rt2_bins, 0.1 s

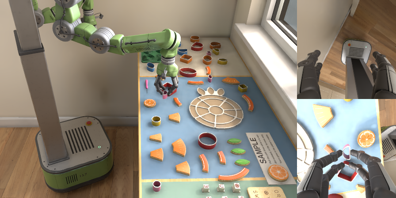R 404 -492 64, 0 -1 -100, -78 62 0, 16, tips 18 -16 146, 18 16 147, -18 13 145, -18 -13 146. L 240 184 67, 0 0 -100, 11 -99 0, 126, tips 18 74 147, 18 -74 147, -18 -74 147, -18 74 147. Base. Camera -145 -1445 825, 35 72 -60, 91 -42 2

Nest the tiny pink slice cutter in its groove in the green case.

0 133 147 129 129 128 131 251 128 128 128 128 128 128 128 128 128 128 128 128 128 128 128 128 128 128 0 128 128 128 128 128 128 128 128 128 128 128 128 128 128 128
